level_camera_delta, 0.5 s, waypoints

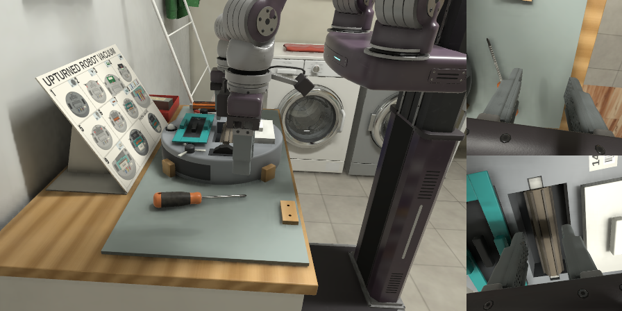R -4 315 855, 0 100 0, 100 0 -5, 42. L 25 265 505, -1 100 0, -14 0 -99, 52. Base. Camera 436, 1 46 89, 100 -3 0

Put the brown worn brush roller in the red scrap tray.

R500549501500500500500 L500500500500500500500 B500500500
